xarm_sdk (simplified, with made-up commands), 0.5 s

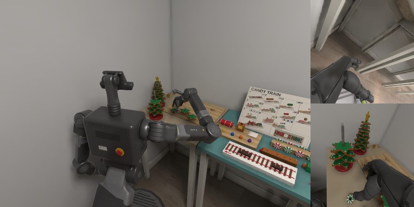R 494 -204 978, -16 36 -92, 91 42 0, 49, tips 15 3 125, 15 91 126, 6 43 73, -10 40 64, -22 39 59. L 180 0 494, -18 -96 -23, -94 10 33, 96, tips 15 12 123, 21 -106 124, 4 -106 125, -13 -107 122, -28 -104 102. Base. Camera -620 -468 1670, 82 31 -49, 32 -95 -6
right.set_servo_cartesian([494.4, -204.2, 978.2, 179.9, -23.0, 114.8])
right.set_gripper_position(432)
right.move_thumb(15.0, 3.3, 124.7)
right.move_index(15.3, 90.6, 125.6)
right.move_middle(6.2, 43.5, 73.5)
right.move_ring(-9.8, 40.0, 64.3)
right.move_little(-21.6, 38.9, 59.1)
left.set_servo_cartesian([180.2, -0.1, 493.6, 124.3, -66.4, -42.6])
left.set_gripper_position(850)
left.move_thumb(15.0, 12.0, 123.1)
left.move_index(21.1, -105.7, 124.2)
left.move_middle(4.0, -106.2, 125.3)
left.move_ring(-12.5, -106.9, 121.5)
left.move_little(-28.1, -104.4, 102.2)
base.move(0.0, 0.0, 0.0)

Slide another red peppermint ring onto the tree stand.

right.set_servo_cartesian([461.9, -285.9, 905.6, 179.8, -23.9, 104.2])
right.set_gripper_position(433)
right.move_thumb(14.9, 3.5, 124.6)
right.move_index(15.4, 90.9, 125.6)
right.move_middle(6.2, 43.5, 74.3)
right.move_ring(-9.8, 40.0, 65.1)
right.move_little(-21.5, 39.0, 59.3)
left.set_servo_cartesian([179.7, -0.2, 493.8, 124.2, -66.4, -42.5])
base.move(0.1, -0.1, 0.0)
